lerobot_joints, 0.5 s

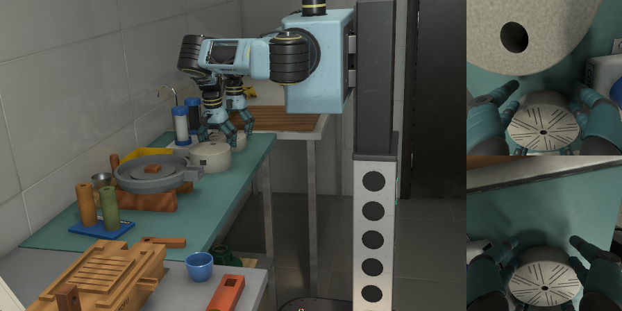R joints 99 74 -123 119 -97 64 51, 387 -295 832, 1 8 -100, -99 11 0, 75, tips 19 -46 131, 19 45 131, -19 48 131, -19 -48 131. L joints 92 -16 -116 67 -75 62 73, 404 -154 833, -1 -8 -100, 99 -11 0, 75, tips 19 46 131, 19 -46 131, -19 -49 131, -19 47 131. Torso joints 685. Base. Camera -179 1368 1367, 31 -89 -33, -95 -31 -7
{"right_j1.pos": 99.2, "right_j2.pos": 74.1, "right_j3.pos": -123.2, "right_j4.pos": 118.9, "right_j5.pos": -96.9, "right_j6.pos": 63.8, "right_j7.pos": 51.2, "right_grip.pos": 67, "right_thumb_x.pos": 18.6, "right_thumb_y.pos": -46.1, "right_thumb_z.pos": 130.8, "right_index_x.pos": 18.6, "right_index_y.pos": 45.4, "right_index_z.pos": 131.0, "right_middle_x.pos": -18.6, "right_middle_y.pos": 47.8, "right_middle_z.pos": 130.7, "right_ring_x.pos": -18.6, "right_ring_y.pos": -47.8, "right_ring_z.pos": 130.7, "left_j1.pos": 92.2, "left_j2.pos": -16.0, "left_j3.pos": -116.4, "left_j4.pos": 67.1, "left_j5.pos": -75.3, "left_j6.pos": 61.7, "left_j7.pos": 72.8, "left_grip.pos": 67, "left_thumb_x.pos": 18.6, "left_thumb_y.pos": 45.9, "left_thumb_z.pos": 131.3, "left_index_x.pos": 18.6, "left_index_y.pos": -45.6, "left_index_z.pos": 131.3, "left_middle_x.pos": -18.6, "left_middle_y.pos": -48.5, "left_middle_z.pos": 131.0, "left_ring_x.pos": -18.6, "left_ring_y.pos": 47.4, "left_ring_z.pos": 131.1, "t1.pos": 685.1, "forward.pos": 0.0, "left.pos": 0.0, "turn_left.pos": 0.0}

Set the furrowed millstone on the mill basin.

{"right_j1.pos": 98.4, "right_j2.pos": 72.4, "right_j3.pos": -122.3, "right_j4.pos": 119.1, "right_j5.pos": -96.9, "right_j6.pos": 63.5, "right_j7.pos": 53.0, "right_grip.pos": 68, "right_thumb_x.pos": 18.6, "right_thumb_y.pos": -45.7, "right_thumb_z.pos": 130.6, "right_index_x.pos": 18.6, "right_index_y.pos": 45.8, "right_index_z.pos": 131.0, "right_middle_x.pos": -18.6, "right_middle_y.pos": 37.0, "right_middle_z.pos": 131.4, "right_ring_x.pos": -18.6, "right_ring_y.pos": -37.7, "right_ring_z.pos": 131.4, "left_j1.pos": 91.3, "left_j2.pos": -18.2, "left_j3.pos": -116.0, "left_j4.pos": 64.2, "left_j5.pos": -75.0, "left_j6.pos": 62.2, "left_j7.pos": 72.4, "left_grip.pos": 68, "left_thumb_x.pos": 18.6, "left_thumb_y.pos": 46.1, "left_thumb_z.pos": 131.3, "left_index_x.pos": 18.6, "left_index_y.pos": -46.0, "left_index_z.pos": 131.3, "left_middle_x.pos": -18.6, "left_middle_y.pos": -36.4, "left_middle_z.pos": 131.1, "left_ring_x.pos": -18.6, "left_ring_y.pos": 38.0, "left_ring_z.pos": 130.6, "t1.pos": 685.1, "forward.pos": -0.1, "left.pos": 0.1, "turn_left.pos": 0.0}
